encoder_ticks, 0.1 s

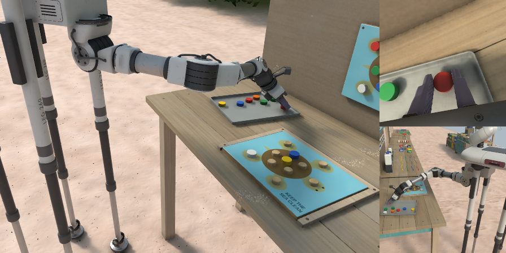R joints 7 88 -101 85 -126 52 59, 827 421 31, 54 39 -74, 58 -81 0, 29. Torso joints 650. Base. Camera 866 -817 570, -30 82 -49, 93 35 3
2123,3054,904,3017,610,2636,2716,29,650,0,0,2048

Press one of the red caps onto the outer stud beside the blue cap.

2154,3085,927,3051,640,2663,2709,0,650,0,0,2048
